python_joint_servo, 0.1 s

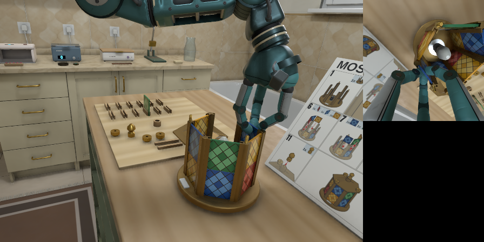R joints 48 42 58 -23 -72 -139, 424 -441 133, -1 7 -100, -5 100 7, 1, tips 0 -7 151, 10 6 152, -6 3 151. Torso joints 812. Base. Camera -7 -637 324, 68 63 -39, 70 -71 7
arm.servo_j([0.845, 0.725, 1.008, -0.405, -1.249, -2.430])
arm.gripper.move(0.001)
arm.move_thumb(0.000, -0.007, 0.151)
arm.move_index(0.010, 0.006, 0.152)
arm.move_middle(-0.006, 0.003, 0.151)
torso.move(0.812)
base.move(0.000, 0.000, 0.000)

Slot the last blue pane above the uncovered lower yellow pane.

arm.servo_j([0.845, 0.723, 1.009, -0.405, -1.248, -2.429])
arm.gripper.move(0.000)
arm.move_thumb(0.000, 0.001, 0.146)
arm.move_index(-0.003, -0.002, 0.143)
arm.move_middle(0.005, -0.003, 0.143)
